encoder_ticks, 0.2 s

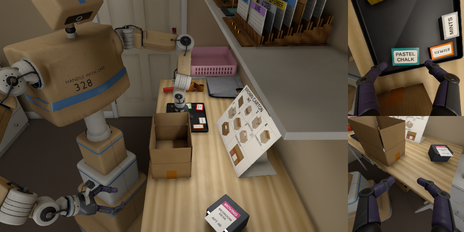R joints 25 54 -33 86 -54 20 119, 415 -248 168, 30 81 -50, 94 -35 0, 50, tips 0 -33 146, 0 33 146. L joints 83 39 -124 103 -65 -15 -4, 298 358 63, -8 19 -98, 93 38 0, 84, tips 0 50 146, 0 -51 147. Torso joints 619. Base. Camera 854 -513 872, -46 66 -60, 83 56 -2
2329,2658,1673,3024,1430,2279,3399,50,0,-33,146,0,33,146,2990,2493,633,3214,1311,1877,2000,84,0,50,146,0,-51,147,619,0,0,2048

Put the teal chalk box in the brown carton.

2328,2658,1673,3024,1430,2280,3399,49,0,-34,146,0,33,147,2950,2479,628,3170,1346,1862,1975,89,0,53,146,0,-52,147,619,0,0,2048
